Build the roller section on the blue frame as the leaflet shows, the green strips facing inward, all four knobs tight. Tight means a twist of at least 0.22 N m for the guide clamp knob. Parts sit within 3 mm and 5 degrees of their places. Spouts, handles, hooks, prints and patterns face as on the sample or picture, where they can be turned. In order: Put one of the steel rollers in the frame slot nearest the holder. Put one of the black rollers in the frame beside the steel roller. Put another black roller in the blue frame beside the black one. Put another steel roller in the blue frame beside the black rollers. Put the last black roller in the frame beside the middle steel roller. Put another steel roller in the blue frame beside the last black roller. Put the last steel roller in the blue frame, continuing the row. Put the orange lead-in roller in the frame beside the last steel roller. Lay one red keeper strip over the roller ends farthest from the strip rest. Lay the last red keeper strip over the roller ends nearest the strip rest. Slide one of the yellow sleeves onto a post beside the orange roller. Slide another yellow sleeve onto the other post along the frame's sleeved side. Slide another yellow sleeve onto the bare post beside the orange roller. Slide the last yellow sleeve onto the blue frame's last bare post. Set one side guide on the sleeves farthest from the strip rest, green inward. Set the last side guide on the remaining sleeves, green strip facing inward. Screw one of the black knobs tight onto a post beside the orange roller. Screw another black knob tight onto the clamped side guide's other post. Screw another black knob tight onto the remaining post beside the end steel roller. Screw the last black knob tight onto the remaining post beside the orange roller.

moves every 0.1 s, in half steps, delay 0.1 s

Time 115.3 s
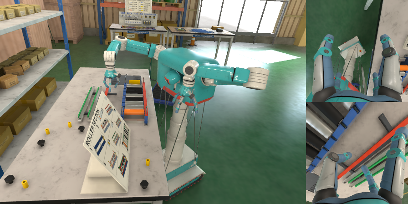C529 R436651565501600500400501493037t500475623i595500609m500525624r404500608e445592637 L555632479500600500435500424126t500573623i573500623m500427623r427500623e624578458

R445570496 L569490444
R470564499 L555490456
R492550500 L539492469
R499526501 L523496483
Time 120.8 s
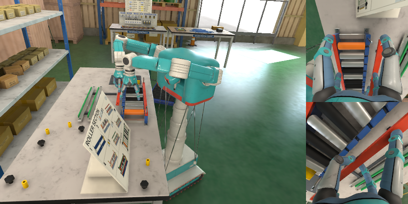C529 R453650567500600500400500493014t500487622i590500614m500514623r407500612e445589638 L473638516501600500435500424126t500573623i573500623m500427623r427500623e539580482

L437502536
L455500526
L476498513
hold
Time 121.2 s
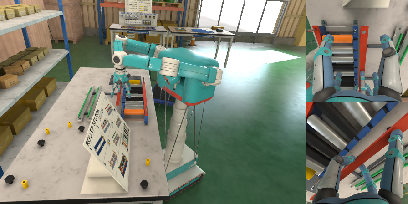C529 R453650567500600500400500493014t500487622i590500614m500514623r407500612e445589638 L460639523500600500434500424126t500573623i573500623m500427623r427500623e529585498

hold
hold
hold
R518496501
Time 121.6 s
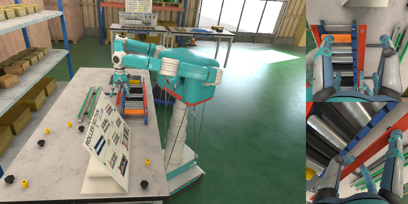C529 R453650567500600500400500493014t500487622i590500614m500514623r407500612e445589638 L460639523500600500435500424126t500573623i573500623m500427623r427500623e528585499

R534498503
R537502503
R528506503
R514506503
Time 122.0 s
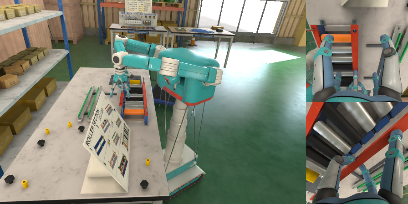C529 R459651567500600500400500493014t500487622i590500614m500514623r407500612e445589638 L460639523500600500435500424126t500573623i573500623m500427623r427500623e528585499

R504506501
R500506500
R500506500500498500500 L501496501
R499504501
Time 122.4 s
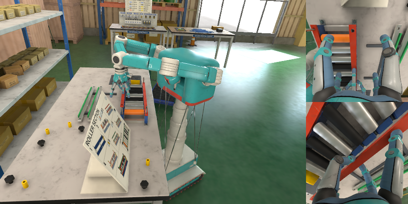C529 R460653567500600500400500493014t500487622i590500614m500514623r407500612e445590637 L460639523500600500435500424126t500573623i573500623m500427623r427500623e528585499

R499504501
R501504501
R504502501
hold
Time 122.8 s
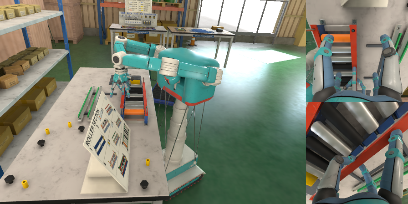C529 R459654567500600500400500492014t500487622i590500614m500514623r407500612e445591637 L460638523500600500435500424126t500573623i573500623m500427623r427500623e528585499

hold
hold
R499498501499500490500
R496500501500500483500
R496504501501500487500e499506501
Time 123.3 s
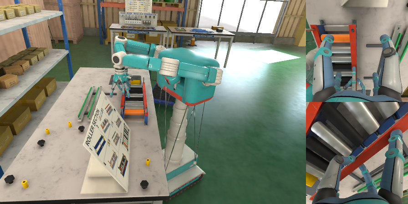C529 R459655567503600500400503492014t500487622i590500614m500514623r407500612e445592638 L460638523500600500435500424126t500573623i573500623m500427623r427500623e528585499

R500506500
R500508500
R499510501500500500500 L501498501501500499500
hold
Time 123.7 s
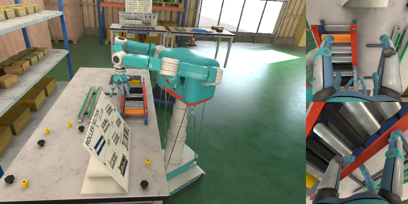C529 R459657567508600501401509493014t500486622i590500614m500513623r407500612e445593638 L460638523500600500435500424126t500573623i573500623m500427623r427500623e528585499

hold
R500496500
hold
R500498500
R501508501500500506500
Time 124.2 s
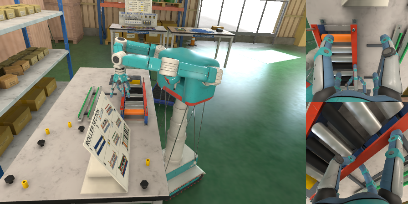C529 R459658567509600501401509493014t500486622i590500614m500513623r407500612e444593638 L460638523500600500435500424126t500573623i573500623m500427623r427500623e528585499

R501518501499500513500
R503526500499500513500
R504528501499500510500
R503526503
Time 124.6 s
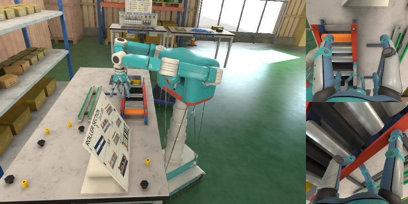C529 R459663567502600500400502493014t500486622i590500614m500513623r407500612e444594637 L460638523500600500435500424126t500573623i573500623m500427623r427500623e528585499

R501520501
R501514501
R503510500
hold
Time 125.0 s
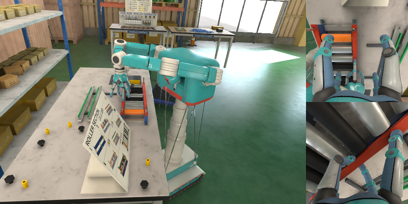C529 R459667567500600500400500493014t500486622i590500614m500513623r407500612e444597636 L460638523500600500435500424126t500573623i573500623m500427623r427500623e528585499

hold
hold
R501498501t500518489i496500503m500474483r504500503
Rt500506497i499500501m500490496r501500501
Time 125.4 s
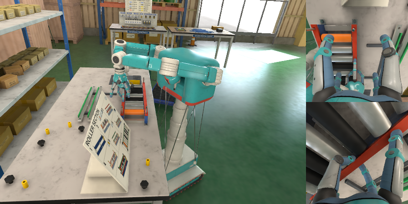C529 R459668567500600500400500493014t500486622i590500614m500513623r407500612e444598636 L460638523500600500435500424126t500573623i573500623m500427623r427500623e528585499

Rt500499500i499500500m500501500r501500500
Rt500498500i499500500m500502500
Rt500497499m500503499r499500499
Rt500496499m500503499
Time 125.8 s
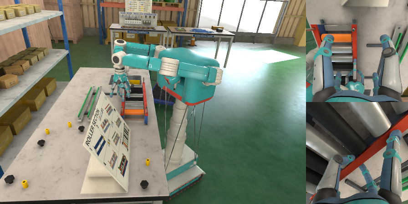C529 R459668567500600499400500493019t500484623i589500614m500516624r408500612e444598636 L460638523500600500435500424126t500573623i573500623m500427623r427500623e528585499

Rt500493500i504500497m500507499
Rt500495501m500506500r498500498
Ri507500494r501500500
Ri506500494r500500499
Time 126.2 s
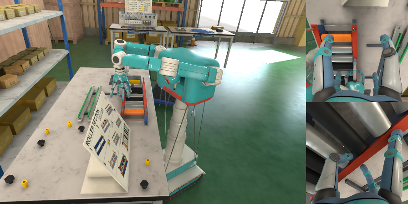C529 R459668567500600499400500493030t500478623i592500613m500522623r407500612e444598636 L460638523500600500435500424126t500573623i573500623m500427623r427500623e528585499

Ri504500496r495500495
Rr494500494
Ri502500498r493500493
Ri502500498
Ri502500498r496500496
R501492501r498500498 L506496497t500496500i496500500m500504500r504500500
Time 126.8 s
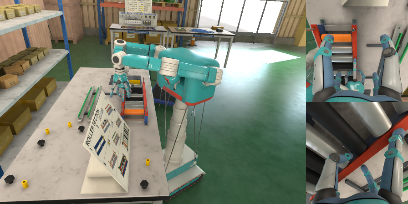C529 R459668567500600500400500493032t500477623i593500612m500523623r405500609e444598636 L460638523500600500435500424126t500573623i573500623m500427623r427500623e528585499

R501468501i502500498r499500499 L521494482t500488500i488500500m500512500r512500500
R501440501i504500496 L541490462499502501500t500488500i488500500m500512500r512500500
R503414506 L558486442500504500500t500490500i489500500m500511500r511500500
R503400517e510444524 L568486429500504500500t500493500i489500500m500511500r511500500
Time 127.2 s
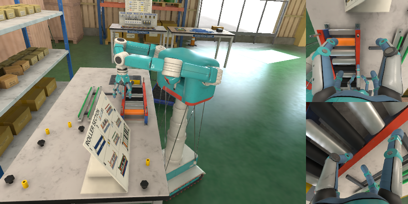C529 R459660567500600499400500493032t500477623i592500612m500523623r406500611e444595637 L466637518500600500434500425109t500561623i561500624m500439624r439500623e531583493

R500408545 L569490422500504500500t500495500i489500500m500511500r511500500
R498426574500502500500 L569492416500504500500t500495500i489500500m500511500r511500500
R495450596 L563498413500504500500t500495500i489500500m500511500r511500500e569492433
R493468603500502500500 L558502411500506500500t500493500i489500500m500511500r511500500
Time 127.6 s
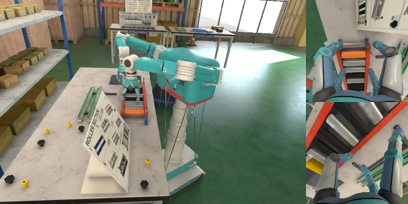C529 R459642579500600499400500494032t500477623i592500612m500523623r406500611e447584648 L480636500500600500432500427090t500554624i549500623m500451623r451500623e545580475

R495476608 L553506409t500492500i488500500m500512500r512500500
R495476608503502500500 L549510405500504500500t500491500i488500500m500512500r512500500
R495478608503504500500 L545516404499504499500t500491500i488500500m500512500r512500500
R493478609 L539520404499506499500t500490500i494500500m500506500r506500500
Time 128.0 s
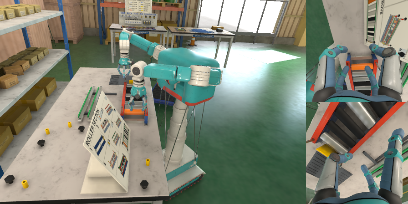C529 R457637602500600500400500495032t500477623i592500612m500523623r406500611e453582671 L491638480499600500429500429067t500545624i536500624m500464624r464500624e560581463

R493478609500502500500 L532524402t500488500i495500500m500505500r505500500
R493476609500502500500 L528526401500504500500t500497499i494500498m500506498r506500498
R495478605 L525530401500504500500t500487496i479500492m500521492r521500492
R495480596500502500500 L524532402500504500500t500496499i498500499m500502499r502500499
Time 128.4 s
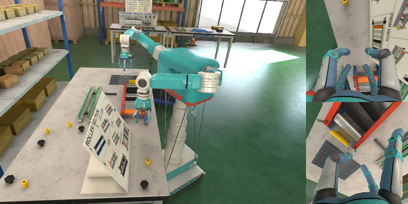C529 R456634622500600500400500497032t500477623i592500612m500523623r406500611e469581693 L497643462500600500427500432051t500535623i530500623m500470623r470500623e569585457

R496484578 L525532401500504500500t500487497i487500495m500513495r513500495
R497486557501502501500 L525530401499504501500t500501502i510500504m500490504r490500504
R499492530 L522532401499504501500
L522534404500504500500
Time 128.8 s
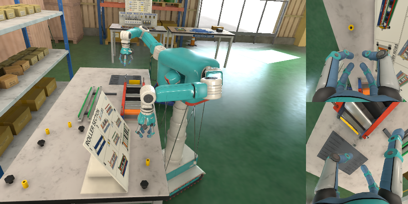C529 R455630640500600500400500498032t500477623i592500612m500523623r406500611e484581705 L503652438500600500425500434034t500526622i522500621m500478621r478500621e573591454

L518544419500504500500
L514556438499504501500
L508556466i501500500m500499500r499500500
L504546487499502499500
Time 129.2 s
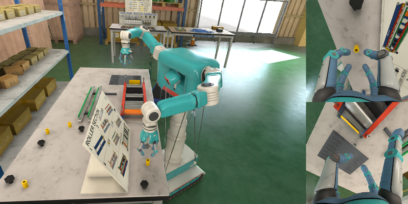C529 R455630640500600500400500498032t500477623i592500612m500523623r406500611e485581706 L507663422500600501423500436045t500530623i529500623m500471623r471500623e571599454

L500524500
L500506503
hold
hold
